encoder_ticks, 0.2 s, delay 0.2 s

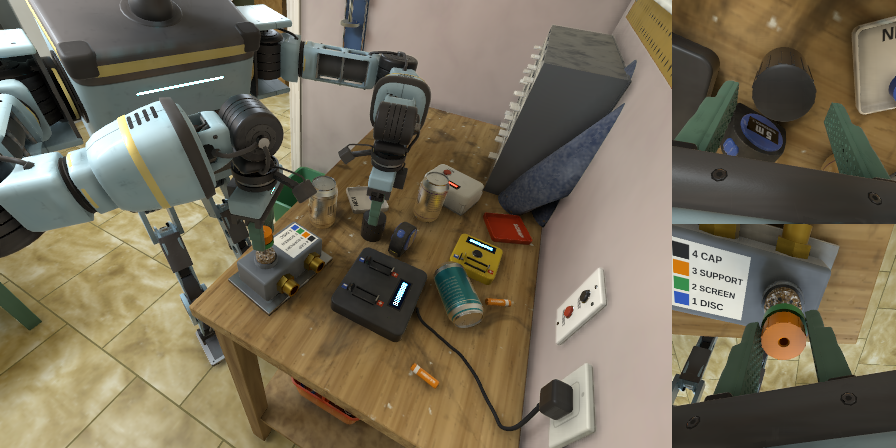R joints 112 16 -83 97 92 -98 43, 453 -23 1038, 0 0 -100, 61 -79 0, 35. L joints 105 49 -83 104 88 -94 -92, 486 250 983, -1 0 -100, -54 84 0, 71. Torso joints 455. Base. Camera 828 -215 1464, -52 51 -69, 65 75 7
3323,2235,1108,3150,3097,936,2540,35,3243,2608,1105,3236,3044,981,997,71,455,0,0,2048

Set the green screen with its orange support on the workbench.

3320,2210,1107,3048,3081,935,2462,32,3243,2608,1105,3236,3044,981,997,71,455,0,0,2048
